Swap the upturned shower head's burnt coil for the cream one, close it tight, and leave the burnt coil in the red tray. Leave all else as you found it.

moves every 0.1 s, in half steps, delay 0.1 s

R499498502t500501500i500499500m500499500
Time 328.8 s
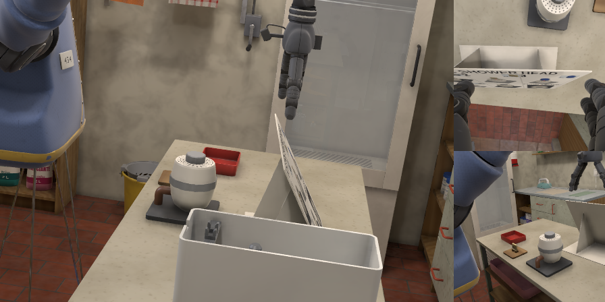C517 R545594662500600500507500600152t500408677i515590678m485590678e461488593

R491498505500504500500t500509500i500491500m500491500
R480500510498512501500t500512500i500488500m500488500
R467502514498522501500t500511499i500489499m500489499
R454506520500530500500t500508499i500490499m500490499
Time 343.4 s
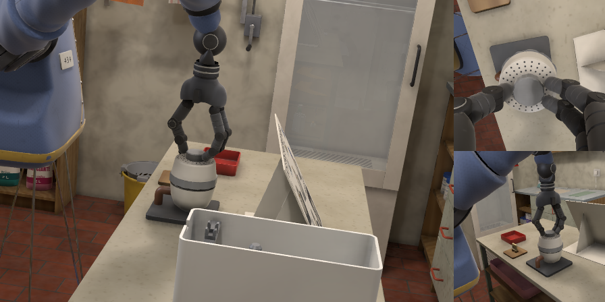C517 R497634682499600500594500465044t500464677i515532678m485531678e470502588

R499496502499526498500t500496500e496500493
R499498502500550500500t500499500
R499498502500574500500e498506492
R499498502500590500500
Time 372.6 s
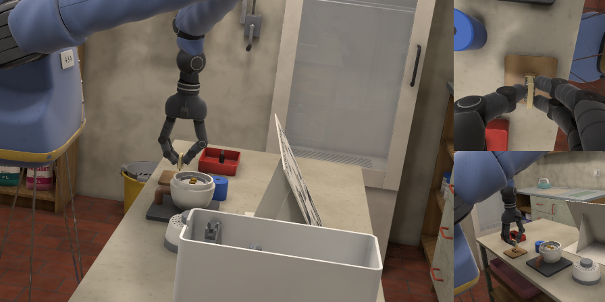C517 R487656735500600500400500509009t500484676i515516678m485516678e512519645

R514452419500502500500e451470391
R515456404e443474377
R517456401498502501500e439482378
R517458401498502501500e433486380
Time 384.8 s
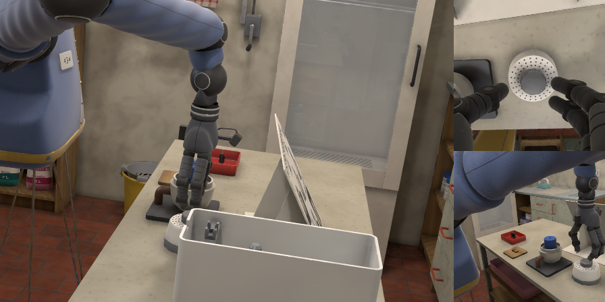C517 R498648637500600501480501402059t500459677i515540678m485540678e442531551

hold
hold
hold
R499512502
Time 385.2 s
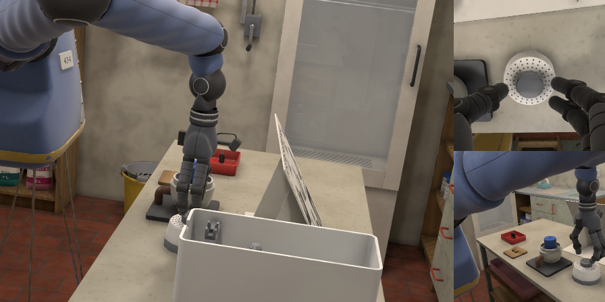C517 R498650637500600500481500402059t500459677i515540678m485540678e442532551

R499524502t500504500i500495500m500496500
R498526501t500505500i500494500m500495500
R498520501t500505500m500495500
R496512501t500505500i500494500m500495500
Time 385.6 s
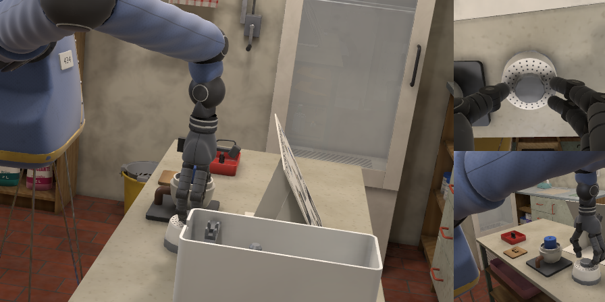C517 R499654637500600500481500402053t500461677i515537679m485538678e443534551

Rt500505500i500494500m500495500
R499498502t500505500i500494500m500495500
Rt500505500i500494500m500495500
Rt500500499i500499500m500495500
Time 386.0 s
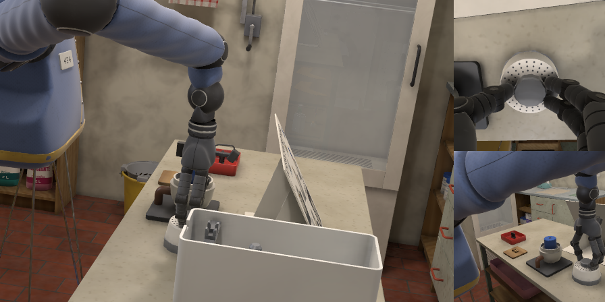C517 R498656636500600500481500402042t500467677i515531679m485532678e444535551

Rt500505498i500495498m500496499
Rt500517495i500487496m500489497
Rt500527491i500480493m500482494
R497492503t500529489i500478492m500480493
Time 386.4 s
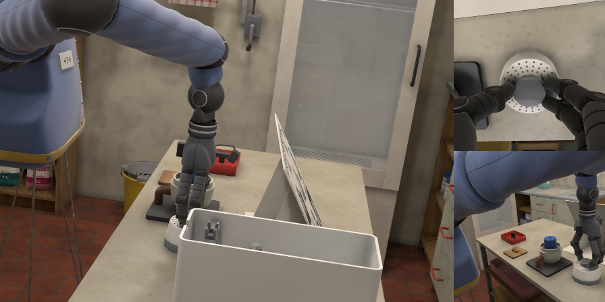C517 R499656636500600500481500402038t500468676i515529678m485529678e444535551

R497474503i500477492m500479493
R499452502
R500428506e477470500
R500410513500498500500e476458505
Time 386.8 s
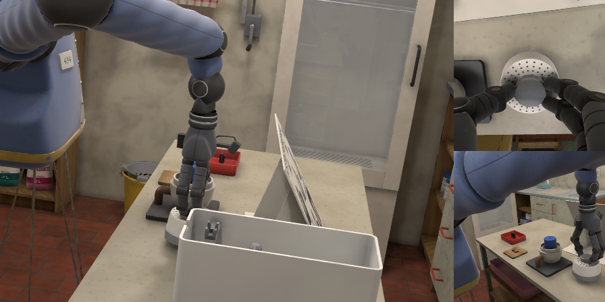C517 R498649637500600500480500402037t500469676i515529678m485529678e442533551

R499402523501494502500e485454513
R496408537501490502500e496452520
R497420555498486501500e513446531
R496434572498480501500e529444542
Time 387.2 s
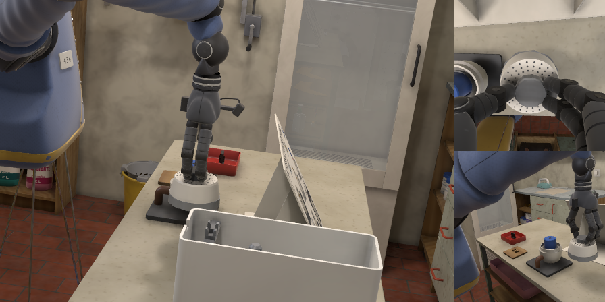C517 R498630642501600500486500401037t500470676i515529678m485529678e439522554

R496452587501476502500e542448550
R495468595501476502500e554454555
R494480600501474502500e559460560
R496486599502474501500e558466562
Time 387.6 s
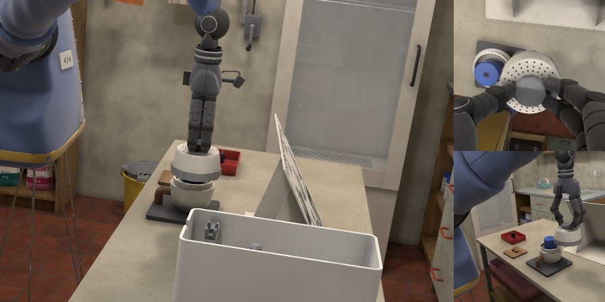C517 R497621661500600499503499400037t500470676i515529678m485529678e448509566

R494490593502476501500e554474557
R495494581502478499500e548482550
R496506557502484499500e537494533
R498514534502492499500
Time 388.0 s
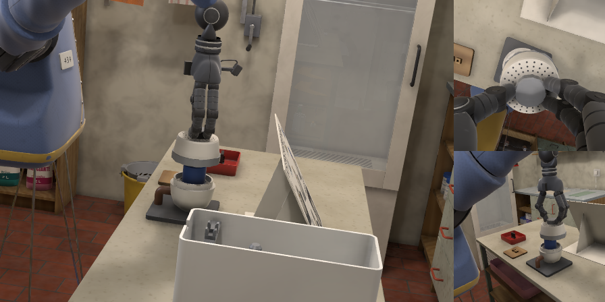C517 R497619679500600499520499402037t500470676i515529678m485529678e461501581

R498510513
R497502505
hold
hold
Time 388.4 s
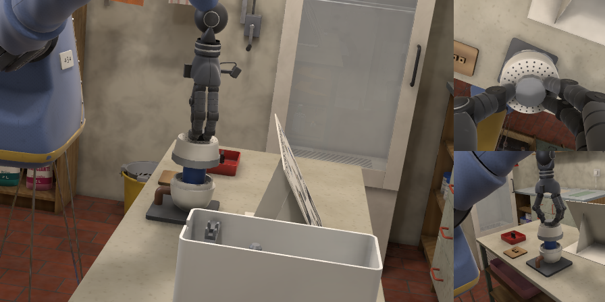C517 R496621681500600500522500402037t500470676i515529678m485529678e465501584

hold
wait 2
R499496502500498500500
hold
R497498503500500500500
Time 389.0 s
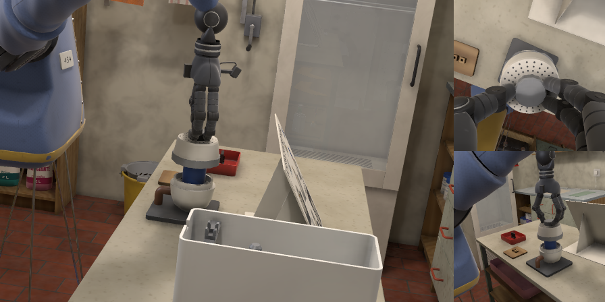C517 R497621682500600500523500403037t500470676i515529678m485529678e465501583

R497498503
hold
R499504502
R499518502
R499534502
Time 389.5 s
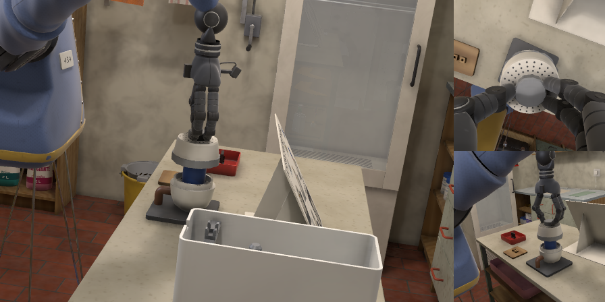C517 R496622682500600500523500403037t500470676i515529678m485529678e465502583

R497544503
R497542503e519524501
R499530502
R499518502
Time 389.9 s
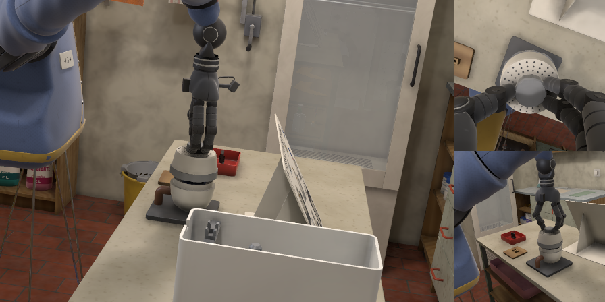C517 R496631682500600500523500403037t500470676i515529678m485529678e470506584

R497510503
R499506502
R499500502
hold
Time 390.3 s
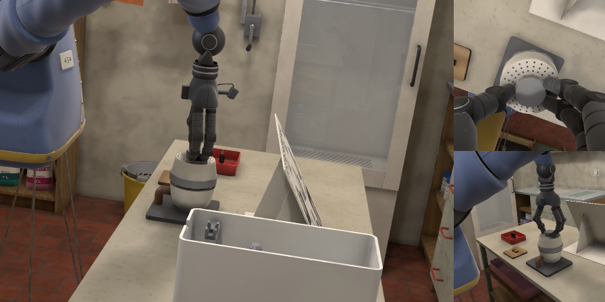C517 R496634682500600500523500403037t500469676i515529678m485529678e472508585

hold
R499500502500524500500
R499500502500550500500
R499500502500570500500e498506492
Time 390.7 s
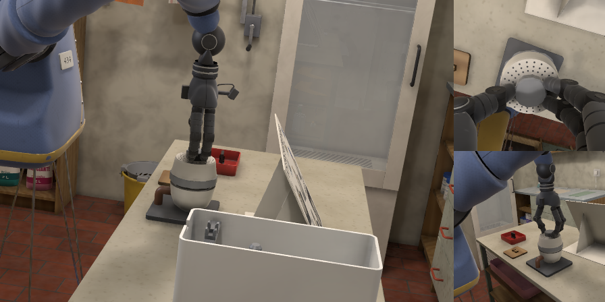C517 R496634682500600500511500401037t500470676i515529678m485529678e472508585

R499500502500586500500
R499500502500592500500e498508492
R499500502499594498500
R499498502499594498500e500508492
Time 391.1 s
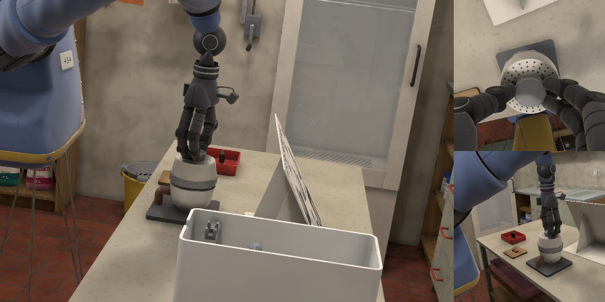C517 R497634682500600500450500413037t500470676i515529678m485529678e472508585

R499498502502594499500e495508491
R499500502502594499500
R499498502499594498500t500527490i500477493m500478493e500508492
R497498503499596498500
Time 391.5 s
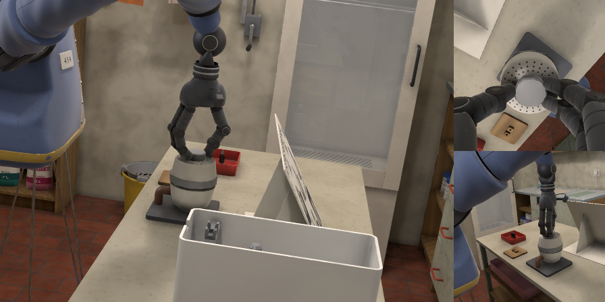C517 R497634682500600500406500466037t500470676i515529678m485529678e472509584

R497500505500594500500e498508494
R499498502500594500500
R497498505499594498500e498506494
R497500505499594498500
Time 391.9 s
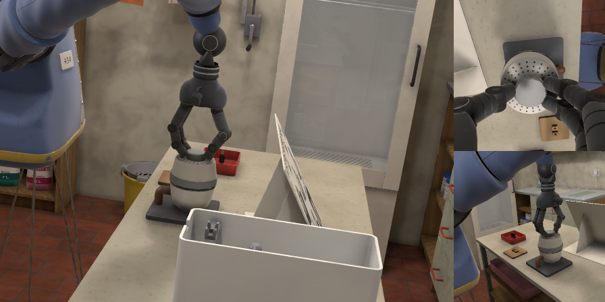C517 R497635681500600500406500535037t500469676i515529678m485529678e472510584

R499498504500594500500e498506494
R499498504500594500500
R499498504499594498500e501506496
R499498504499594498500
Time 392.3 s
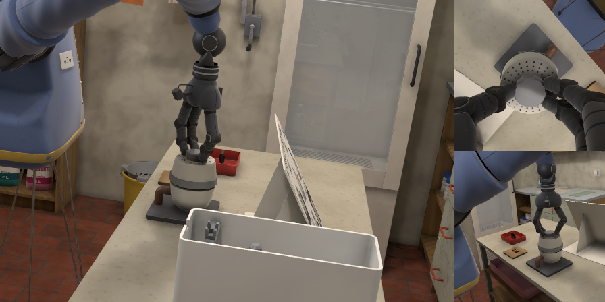C517 R497635681500600500452500587037t500469676i515528678m485529678e472511583

R499498504499594498500e499506496
R499498504500594500500
R499498504500594500500e499506496
R499498504500594500500
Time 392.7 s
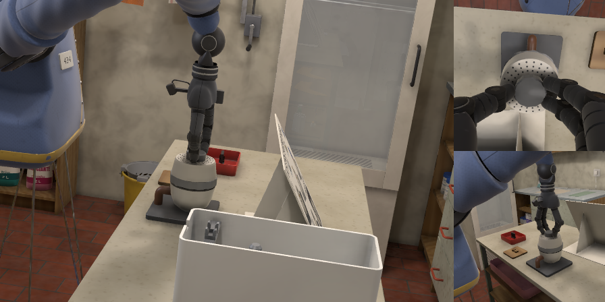C517 R496635681500600500520500598037t500469676i515528678m485529678e473511583

R499498504499594498500e499504498
R499498504498590499500t500521493i500483495m500484495
R499498504498578501500t500507498i500494499m500494499
R501498504500562500500t500499500i500501500m500501500e498506492
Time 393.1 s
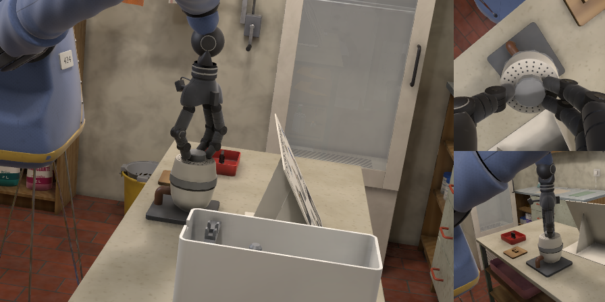C517 R496635682500600500577500564037t500468676i515528678m485529678e473511583

R499496502500534500500t500499500i500502500m500502500
R499494502500512500500t500498500i500504500m500504500
Rt500497500i500504500m500504500
R499494504500496500500t500495500i500507500m500506500
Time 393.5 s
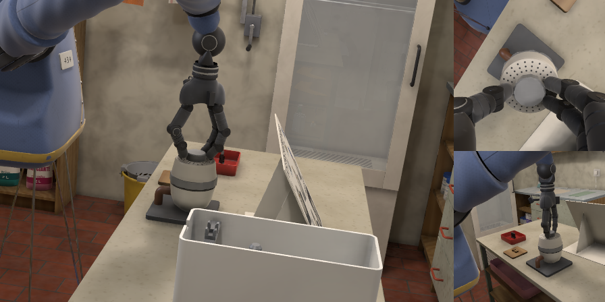C517 R496634682500600500589500546044t500465677i515531678m485532678e473511583

R499494502500476500500t500495500
R499496502500454500500t500498500
R499498502500430500500i500501500e497500497
R499498502500412500500t500501500
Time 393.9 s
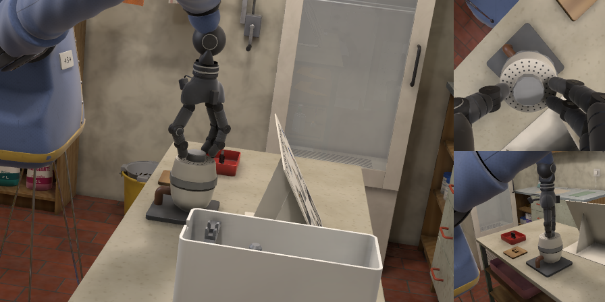C517 R497634682500600500575500566054t500460677i515537678m485537678e473512583

R499498502500406500500e497500497
R497498503500406500500
R497498503500406500500e497500497
R499498502500404500500
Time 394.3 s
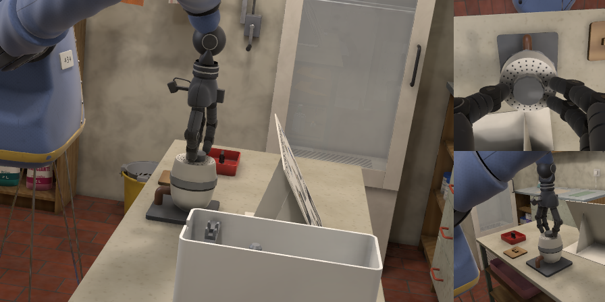C517 R497634682500600500514500599053t500461677i515537678m485537678e473511583

R499498502500404500500e497502497
R498498501500406500500
R496496501500406500500e497502497
R497496503500406500500
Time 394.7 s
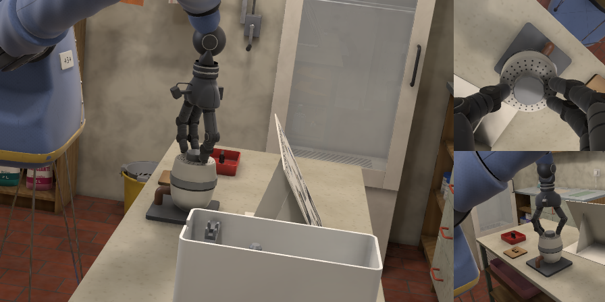C517 R497634682500600500445500584053t500461677i515537678m485537678e472510583

R499498502500404500500e498500499
R499500502500404500500
R499498502500406500500e496502495
R498496501500406500500
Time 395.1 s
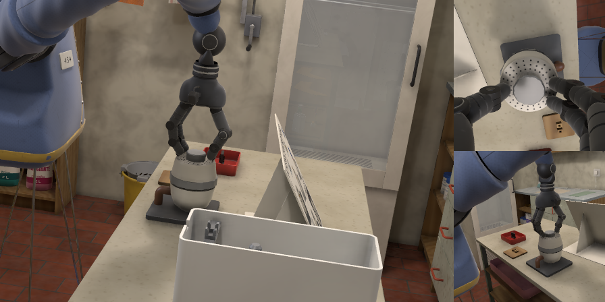C517 R496634682499600500403499526053t500461677i515537678m485537678e472510584

R498496501500406500500e494500495
R498498501500404500500
R499498502500404500500e497500497
R499498502500406500500
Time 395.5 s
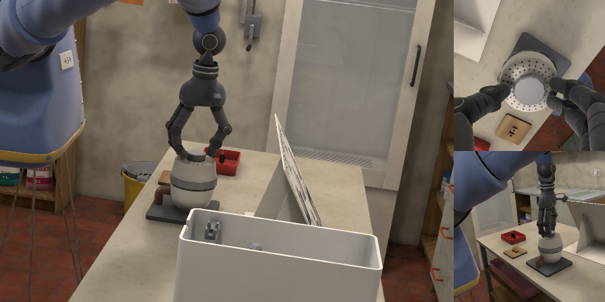C517 R496634682499600500410500456053t500461677i515537678m485537678e472509584

R499498502500406500500
R498498501500412500500t500505500i500495500m500495500e496502493
R498498501500424500500
R497496503500444500500t500505500i500495500m500495500
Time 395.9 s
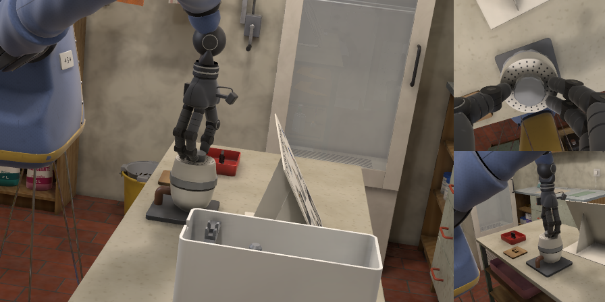C517 R497634681500600500458500409048t500464677i515535678m485535678e472509584

R499500502500472500500t500505500i500495500m500495500
Rt500505500i500495500m500495500
Rt500499500i500495500m500495500
Rt500503499i500498499m500499499
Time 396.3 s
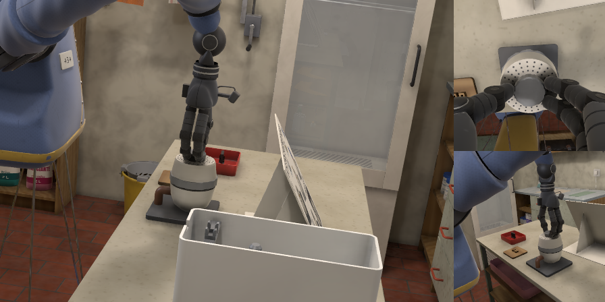C517 R497634682500600500476500403040t500467677i515530678m485530678e472509584

Rt500514496i500491497m500491497
Rt500525492i500484495m500484495
R497498503500508500500t500530488i500480493m500479493
R497498503500528500500t500529489i500480493e496502495
